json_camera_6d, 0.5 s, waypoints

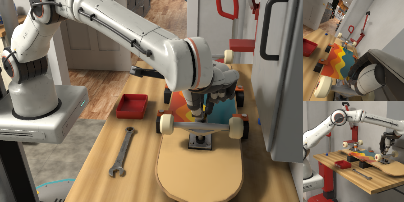R 128 25 814, 12 71 70, 42 -67 61, 8, tips 22 52 176, 34 81 177, 9 82 179, -14 60 81, -31 59 74. Base. Camera 573, -4 -87 -50
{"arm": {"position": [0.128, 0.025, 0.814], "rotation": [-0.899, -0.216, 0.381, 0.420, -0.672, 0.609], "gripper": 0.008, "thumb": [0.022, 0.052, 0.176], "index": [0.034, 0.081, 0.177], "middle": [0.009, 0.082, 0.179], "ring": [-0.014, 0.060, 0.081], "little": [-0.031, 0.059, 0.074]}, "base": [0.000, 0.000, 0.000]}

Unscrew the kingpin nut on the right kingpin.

{"arm": {"position": [0.128, 0.024, 0.816], "rotation": [-0.928, -0.190, 0.321, 0.359, -0.688, 0.631], "gripper": 0.000, "thumb": [0.022, 0.068, 0.171], "index": [0.032, 0.075, 0.175], "middle": [0.009, 0.074, 0.174], "ring": [-0.014, 0.061, 0.079], "little": [-0.030, 0.059, 0.072]}, "base": [0.000, 0.000, 0.000]}
